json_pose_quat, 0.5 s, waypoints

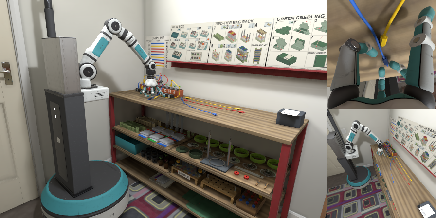R 563 -97 805, 2 0 -100, -93 -36 -2, 40, tips 0 -29 133, 106 -34 136, 17 22 132, -16 23 132, -113 -37 129. Base. Camera -622 -1312 1173, 71 65 -27, 68 -74 2
{"arm": {"position": [0.563, -0.097, 0.805], "rotation": [0.006, -0.825, 0.565, -0.007], "gripper": 0.040, "thumb": [0.000, -0.029, 0.133], "index": [0.106, -0.034, 0.136], "middle": [0.017, 0.022, 0.132], "ring": [-0.016, 0.023, 0.132], "little": [-0.113, -0.037, 0.129]}, "base": [0.000, 0.000, 0.000]}

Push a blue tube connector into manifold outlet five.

{"arm": {"position": [0.570, -0.096, 0.784], "rotation": [0.011, -0.820, 0.572, -0.015], "thumb": [0.000, -0.028, 0.133], "index": [0.110, -0.036, 0.132]}}
